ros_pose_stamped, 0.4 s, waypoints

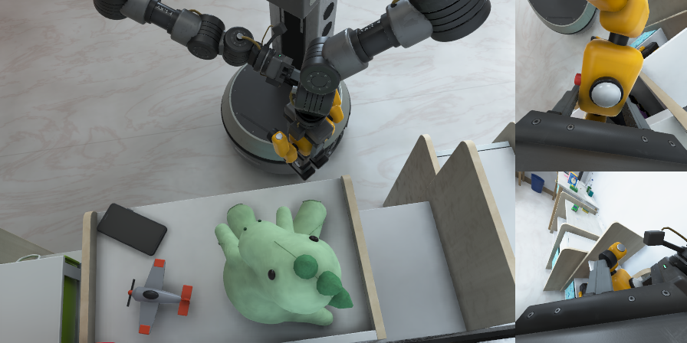R 284 324 336, -25 93 -27, 58 37 72, 0. L 406 376 286, 6 -9 -99, 19 98 -7, 70. Camera 821 659 1280, -26 -30 -92, -61 79 -8
right_pose: {position: {x: 0.2839, y: 0.3239, z: 0.3355}, orientation: {x: -0.181, y: -0.776, z: -0.532, w: 0.286}}
right_gripper: {position: 0.0000}
left_pose: {position: {x: 0.4064, y: 0.3762, z: 0.2864}, orientation: {x: 0.092, y: 0.994, z: -0.040, w: 0.033}}
left_gripper: {position: 0.0698}

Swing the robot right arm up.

right_pose: {position: {x: 0.2865, y: 0.3432, z: 0.3569}, orientation: {x: -0.179, y: -0.776, z: -0.533, w: 0.285}}
right_gripper: {position: 0.0012}
left_pose: {position: {x: 0.4059, y: 0.3760, z: 0.2868}, orientation: {x: 0.092, y: 0.994, z: -0.040, w: 0.032}}
left_gripper: {position: 0.0598}
